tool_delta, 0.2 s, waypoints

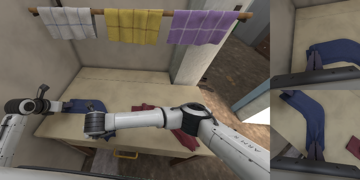R -156 537 206, -15 94 31, 90 0 44, 4. L -407 535 348, 6 82 57, 99 0 -10, 3. Base. Head 6 49. Camera 1337, 0 75 66, 100 0 0

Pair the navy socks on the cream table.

R500500491500500500497 L503500491500500500497 B500500500
